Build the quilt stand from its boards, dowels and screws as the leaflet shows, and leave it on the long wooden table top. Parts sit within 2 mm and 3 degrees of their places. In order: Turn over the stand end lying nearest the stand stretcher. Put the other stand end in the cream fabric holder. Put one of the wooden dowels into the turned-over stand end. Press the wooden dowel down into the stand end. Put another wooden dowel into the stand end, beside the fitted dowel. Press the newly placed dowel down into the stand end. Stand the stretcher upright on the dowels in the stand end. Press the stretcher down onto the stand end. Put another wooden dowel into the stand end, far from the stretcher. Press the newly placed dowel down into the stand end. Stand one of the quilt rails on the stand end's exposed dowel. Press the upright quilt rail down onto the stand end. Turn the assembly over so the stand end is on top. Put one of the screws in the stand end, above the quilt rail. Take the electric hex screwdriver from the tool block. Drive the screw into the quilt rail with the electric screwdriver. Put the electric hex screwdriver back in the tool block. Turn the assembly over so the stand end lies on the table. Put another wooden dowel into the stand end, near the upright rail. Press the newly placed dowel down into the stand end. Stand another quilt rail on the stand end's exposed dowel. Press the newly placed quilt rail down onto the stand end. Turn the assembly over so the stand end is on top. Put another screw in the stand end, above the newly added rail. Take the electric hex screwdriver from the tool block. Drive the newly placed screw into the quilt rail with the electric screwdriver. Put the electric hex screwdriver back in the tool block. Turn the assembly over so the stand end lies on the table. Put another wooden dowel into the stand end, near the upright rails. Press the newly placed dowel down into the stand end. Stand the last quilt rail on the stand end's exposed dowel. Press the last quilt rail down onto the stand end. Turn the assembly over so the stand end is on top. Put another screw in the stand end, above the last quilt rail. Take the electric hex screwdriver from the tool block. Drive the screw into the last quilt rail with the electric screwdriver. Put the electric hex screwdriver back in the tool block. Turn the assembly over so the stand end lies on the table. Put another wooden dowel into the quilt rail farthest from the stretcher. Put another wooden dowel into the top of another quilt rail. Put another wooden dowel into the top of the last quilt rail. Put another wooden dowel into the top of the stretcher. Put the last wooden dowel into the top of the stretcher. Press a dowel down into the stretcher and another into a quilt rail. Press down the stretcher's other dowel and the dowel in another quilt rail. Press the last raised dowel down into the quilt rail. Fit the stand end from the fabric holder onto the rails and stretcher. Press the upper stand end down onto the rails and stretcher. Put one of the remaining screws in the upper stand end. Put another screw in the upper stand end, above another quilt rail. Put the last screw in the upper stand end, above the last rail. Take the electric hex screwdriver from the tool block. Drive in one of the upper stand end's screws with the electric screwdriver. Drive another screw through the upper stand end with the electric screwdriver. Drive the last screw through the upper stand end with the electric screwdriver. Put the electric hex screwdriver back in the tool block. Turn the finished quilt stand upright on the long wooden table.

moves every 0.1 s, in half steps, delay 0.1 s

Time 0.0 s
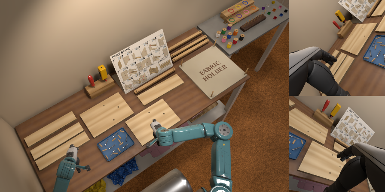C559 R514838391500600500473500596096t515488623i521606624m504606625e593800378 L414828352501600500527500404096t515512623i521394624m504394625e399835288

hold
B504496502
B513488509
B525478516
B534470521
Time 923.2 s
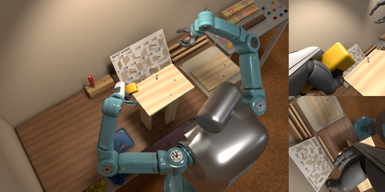C559 R542754489425545548546588490038t515520624i521573626m504573626e624746472 L483766414535589529527520406000t515463620i521449621m505462614e461787336

R452542446569412448500
R461546444565414443500
R469550445563418443500
R475552446559422443500e483488487
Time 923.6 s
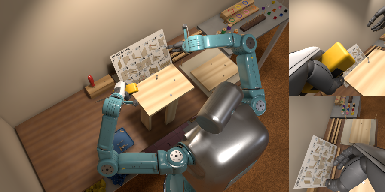C559 R533764477423559524559552562038t515520624i521573626m504573626e619744470 L483766414535589529527520406000t515463620i521449621m505462614e461787336

R482552448553428442500
R490550453549434444500
R496550457545438448500
R499548464540444451500
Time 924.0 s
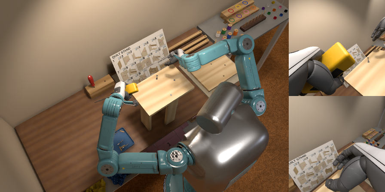C559 R531776467442580516530503595038t515520624i521573626m504573626e616742467 L483766414535589529527521406000t515463620i521449621m505462614e461787336

R503542468538452455500 L500498500
R504536472533458461500 Lt496485495
R506530478527466466500
R505524484520472472500
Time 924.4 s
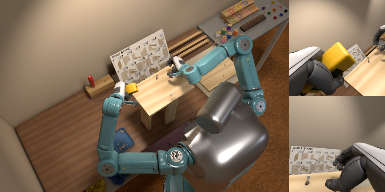C559 R533785461463590523493473596038t515520624i521573626m504573626e613741465 L482766414535589529527521406000t515463620i521449621m505462614e461787336

R505518488516480479500
R505512492511488487500
R502506496505494492500
hold
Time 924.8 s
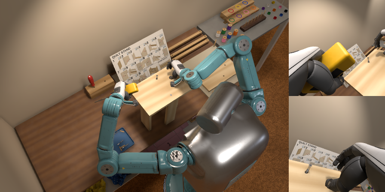C559 R534787460469591526483468593038t515520624i521573626m504573626e612740464 L482766414535589529527521406000t515463620i521449621m505462614e461787336

hold
hold
Rt512505501i501510500m500504501
Rt537523494i502532497m500521503
Rt551544480i504556483m500546499
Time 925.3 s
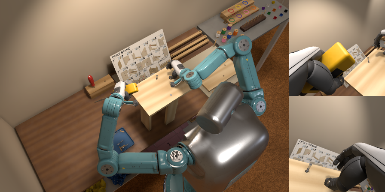C559 R534787460469592526482468593042t530526625i522586626m504580627e612741464 L483766414535589529527521406000t515463620i521449621m505462614e461787336

Rt539560463i504552477m500560487
Rt505563455i503534478m501551480
Rt489544467i502516486m501533478
Rt488522482i501508492m501515487
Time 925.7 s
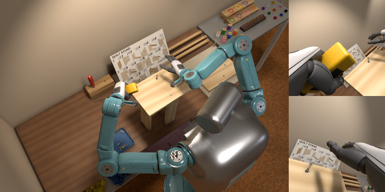C559 R534787460469592526483468593030t564596579i526639602m504645610e612741464 L482766414535589529527521406000t515463620i521449621m505462614e461787336

Rt495504498i497495506m500500499
Rt497488509i491466524m499467518
Rt491473514i490432529m499416510
Rt479461509i494420516m502403470 Lt497486495m500505495
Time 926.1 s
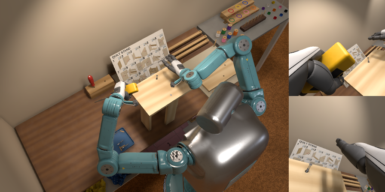C559 R534787460469592526483468593003t555591585i518609623m503610625e613741464 L482766414535589529527521406000t515463620i521449621m505462614e461787336

Rt468454496i499444503m503433450 Lt496486494i499516493
Rt476469493
Rt485481494i501492498 Lt496487495
Ri500496499
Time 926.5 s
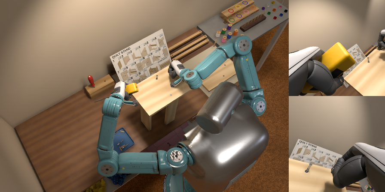C559 R534787460469592526483468593000t525548582i517553626m506544575e612741464 L483766414535589529527521406000t515463619i521449621m505461613e461787336

R500502500t496496499i500496499 L502498500500500498500i499516494
R492506505i501496499 L511494513501500490500
R479514514 L524488528504500480500t496486496i499517493m500505496
R464524523500500502500 L538482549507498468500i500519491
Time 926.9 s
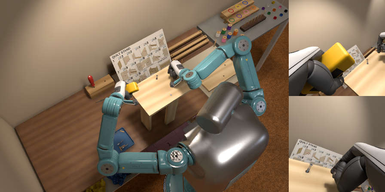C559 R532789461469592526483468593000t521545581i517549625m506543575e611742465 L485765417541586530528520406000t515464619i519447623m505462613e461788339

R457532528 L551478565508498457500
R466538523 L560476575508498451500t495485495i499517492
R481542512 L565474582511498447500i499515494
R492536505 L569474584511498445500
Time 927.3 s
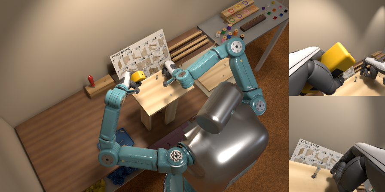C559 R525796465469591526483468593000t521544581i518548625m506543575e606746466 L498759432567565536535514408000t515464620i519449622m505462613e462791351

R498526502 L571474582511498443500
R500514500 L571476582513498445500t498481492i502521489m500495506
L571476584513498445500
L573476585511498445500i502520491
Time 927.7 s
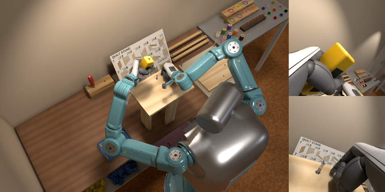C559 R524800466469591526483468593000t521544581i518548625m506543575e605748467 L513753450587530540540506409000t515462619i520450621m505459617e466798366

L571478582511496445500t497485495i499514495m500505496
L560490567510496455500
L544500548507498468500
L524512526504498482500i496514494m500505495
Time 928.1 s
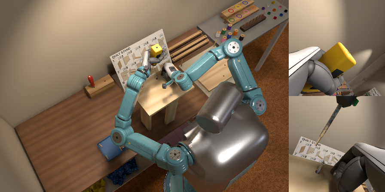C559 R524800466469591526483468593000t521544581i518548625m506543575e605748467 L526749465591498542542497409000t515463619i524448622m505460616e474806378

L509518509
L502514500i497517492m500506495
Lt498482493i502522489m500498503
Lt497484494i501520490m500503497
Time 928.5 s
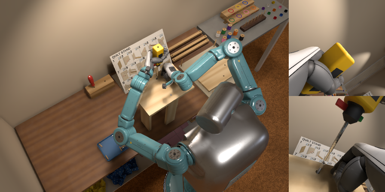C559 R524800465468591526483468593000t521544581i518548625m506543575e605748467 L527752466590494543542496410000t515462619i521449621m505459617e475809378

Li498517493m500504497
Li499515494m500505496
R500502500
R500506500
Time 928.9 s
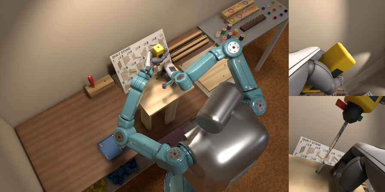C559 R524800466468591526483468593000t521544581i518548625m506543575e605748467 L527752466590495543543496410000t515462619i521448622m505460616e475809378

R498510498
R498512498 Li499517492m500505495
R500512500 Lt498485495m500506495
R500518500i500498499
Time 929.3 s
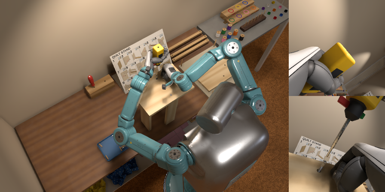C559 R524801465468591526483467593000t521544581i518548625m506543575e604749467 L527752466590495543543496410000t515462619i520449621m505460616e475809378

R500524500 Li499515494m500506494
R500528500 L500500502
Ri500498500
Ri500497499
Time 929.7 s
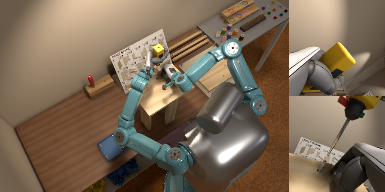C559 R524801465467590527484466593000t521544581i517549625m506543575e604749467 L527752466590495543543497410000t515463619i522448622m505460615e475809378

hold
Ri500499500
Lt498485495m500507495
hold
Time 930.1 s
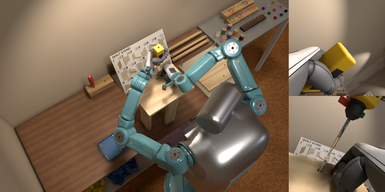C559 R524802465467590527483466593000t521544580i517548625m506543575e604749467 L527752466590495543543496410000t515463619i522448622m505460615e475809378

R500530504
R500532504 Lt499485495m501507494
R502534504
hold
R500534504
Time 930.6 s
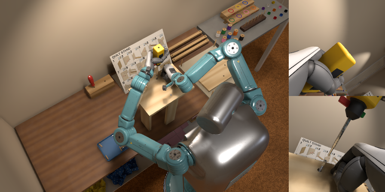C559 R524802465466590527484466592000t521544581i517548625m506543575e604749467 L527752466590495543543497410000t516463620i522448622m505461614e475809378

Ri499498499 Lm500507494
hold
Ri499499500 L498502504
L500502504
L500504504
L499506506
L497508508
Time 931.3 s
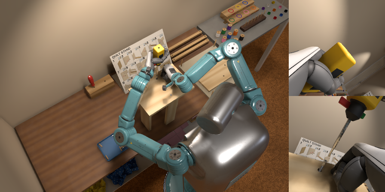C559 R524802465466590527484466592000t521544580i517549625m506543575e604749467 L528752466590495543543497410000t516463620i522448622m505461614e475809378

L497508508
L497508506
L497508506
L497506506
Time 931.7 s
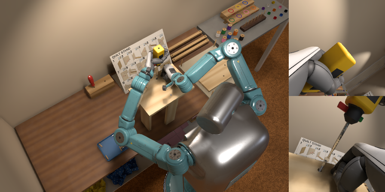C559 R524802465466590527484466592000t521544580i517549625m506543575e604749467 L527754466590495543543497410000t516463620i522448622m505461614e476810378

L497504506
L498502504
hold
Ri500498499
hold
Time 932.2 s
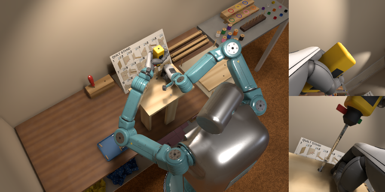C559 R524802465467590527483466592000t521544580i517549625m506543575e604749467 L527755466590495543543497410000t516463620i522448622m505461614e476811378

Ri499499500
hold
hold
hold
L496502506
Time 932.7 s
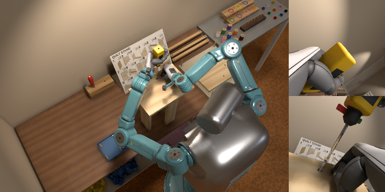C559 R524802465466590527484466592000t521544581i517549625m506543575e604749467 L527754466590495543543497410000t516463620i522448622m505461614e476811378

hold
Ri500498499 Lt500485496m501507494
L497500506
Ri500499499
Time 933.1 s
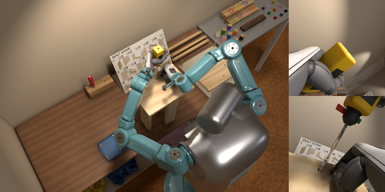C559 R524802465467590528484466592000t521544580i517548624m506543575e604749467 L527755467590495543543496410000t516463620i522448622m505462614e476811378

hold
L500500500
L500500498
hold
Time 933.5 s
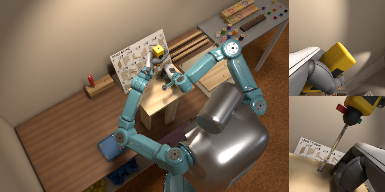C559 R524802465467590527484466592000t521544580i517548624m506543575e604749467 L527754466590495543543497410000t516463620i522448622m505462614e476811378

Ri499501500 L498500502
hold
Ri499502500
hold
Ri499503500
hold
Ri499504501 L498502504
L496504504
Ri498504501 L496506504
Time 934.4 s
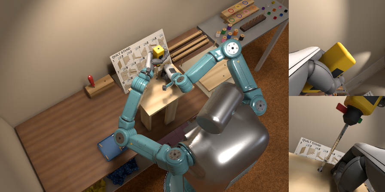C559 R524802465467590527484466593000t521544580i517549625m506543575e604749467 L527755466590495543543497410000t516463620i522448622m505462614e476811378

Ri498504501 L496506504
Ri498504501 L498506504
L498506504
Ri499504500 L498508504500500500500
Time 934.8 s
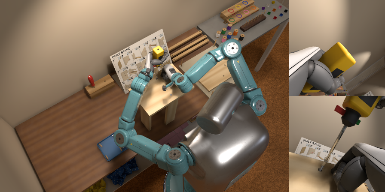C559 R524802465467590527483466592000t521544581i517550625m506543575e603749467 L527756466590495543543497410000t516463620i522448622m505462614e476811377

L498508504
L497510506500500498500
L497512506
hold
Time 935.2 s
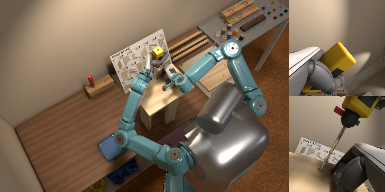C559 R524802465466590527483466592000t521544581i517550625m506543575e603749467 L527756465590494543543497410000t516463620i522448622m505462613e476812377

L497514508
hold
hold
hold
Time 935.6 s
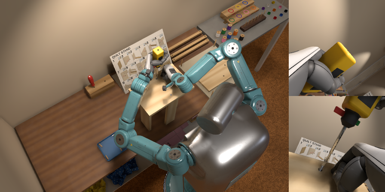C559 R524802465466590527483466592000t521544581i517550625m506543575e603749467 L527756465590494543543497410000t517464620i522448622m505462613e476812377

L497516510498502496500
L497522510
L497528512499500494500
L495532512499500494500t502479490i497520490m499494507
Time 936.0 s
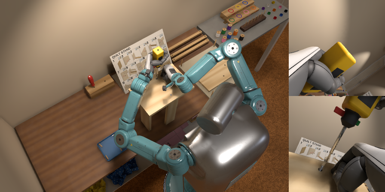C559 R524802464466590528483466592000t521544581i517551625m506543575e603749467 L527756465590493543542498410000t517464620i522448622m505463612e476813376

L495534514
L495536514
Li498519491m500500501
L497536516
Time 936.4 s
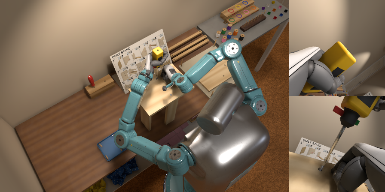C559 R524802464466590528483466592000t521544581i517551625m506543575e603749467 L527756465590494543543498410000t519462619i521449621m504457620e475813376

hold
L497534516497502490500
hold
L497536516
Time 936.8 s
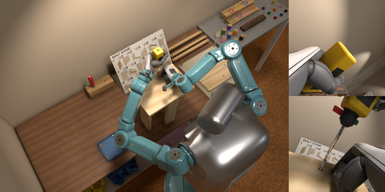C559 R524802464466590528483466592000t521544581i517551625m506543575e603749467 L527756465590495543543498410000t518462619i521449621m505457620e475812376

hold
hold
hold
hold
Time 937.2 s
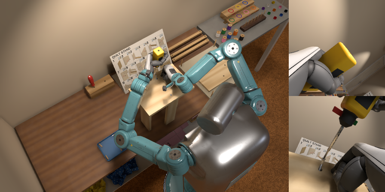C559 R524802465466590528483465592000t521544581i517551625m506543575e603749467 L527760466591496542542496409000t516462619i521449621m504456620e476814376

L496508506
L500504502
L500512502
L500516504
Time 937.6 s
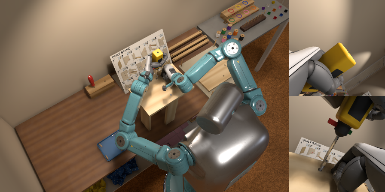C559 R524802465467590527483466592000t521544581i517550625m506543575e603749467 L526762466590492542542496409000t515461619i521449621m504456620e476817375

L500516504
L499516506
L499520506
L499524508
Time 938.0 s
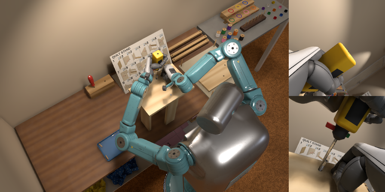C559 R524802465467590527483466592000t521544581i517551625m506543575e603749467 L527763466590492542542497409000t516461619i521449621m504456620e477818374

L497530508
L497534510
L497536510
hold
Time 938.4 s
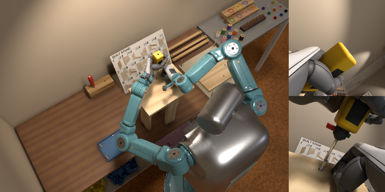C559 R524802464466590528483466592000t521544581i517551625m506543575e603749467 L527763465590493542542499409000t517461619i521449621m504456620e477818374

L495536512
L493536513
hold
L493536513
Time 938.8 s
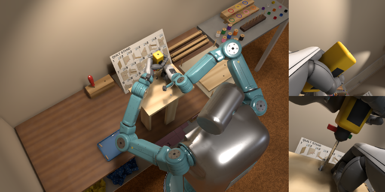C559 R524802464466590528483466592000t521544581i517551625m506543575e603749467 L527763465590493542542499409000t519462619i521449621m505457620e476818374

hold
L495536514
hold
hold
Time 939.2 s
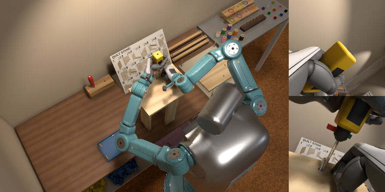C559 R524802464466590528483466592000t521544581i517551625m506543575e603749467 L527763465590493542542498409000t519462619i521449621m505457620e476818374

hold
hold
hold
hold
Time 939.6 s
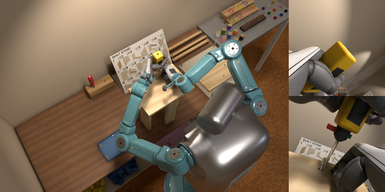C559 R524802464466590528483466592000t521544581i517551625m506543575e603749467 L527763465590494542542498409000t519462619i521449621m505457620e476818374

hold
hold
L495538514
hold
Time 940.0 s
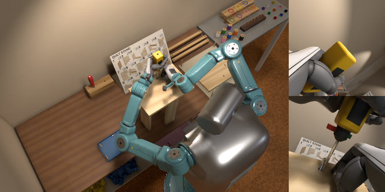C559 R524802464466590528483466592000t521544581i517551625m506543575e603749467 L527763465590493543542498409000t519462619i521449621m505457620e476818374

hold
L497536516
hold
Ri499502500
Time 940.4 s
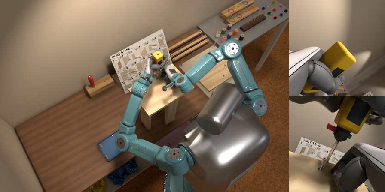C559 R524802464466590528483466592000t521544581i517551625m506543575e603749467 L527763465590494543542498409000t519462619i521449621m505457620e476818374

L495536514
hold
hold
hold
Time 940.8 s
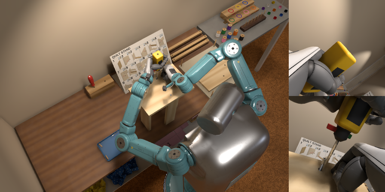C559 R524802464466590528483466592000t521544581i517551625m506543575e603749467 L527763465590494543542498409000t519462619i521449621m505457620e476818374

hold
hold
hold
hold
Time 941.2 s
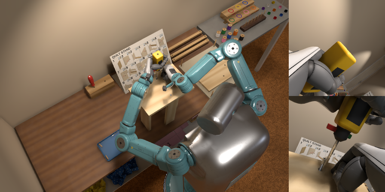C559 R524802464466590528483466592000t521544581i517551625m506543575e603749467 L527763465590494543542498409000t519462619i521449621m505457620e476818374

hold
hold
hold
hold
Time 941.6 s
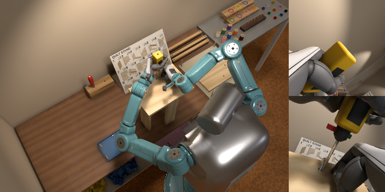C559 R524802464466590528483466592000t521544581i517551625m506543575e603749467 L527763465590494543542498409000t519462619i521449621m505457620e476818374

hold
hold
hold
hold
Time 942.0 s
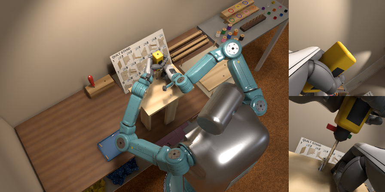C559 R524802464466590528483466592000t521544581i517551625m506543575e603749467 L527763465590494543542498409000t519462619i521449621m505457620e476818374

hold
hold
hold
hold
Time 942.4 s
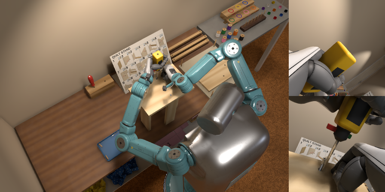C559 R524802464466590528483466592000t521544581i517551625m506543575e603749467 L527763465590494543542498409000t519462619i521449621m505457620e476818374

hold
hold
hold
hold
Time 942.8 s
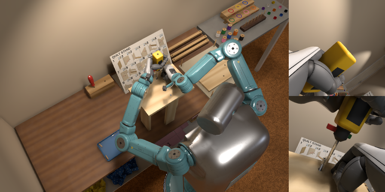C559 R524802464466590528483466592000t521544581i517551625m506543575e603749467 L527763465590494543542498409000t519462619i521449621m505457620e476818374

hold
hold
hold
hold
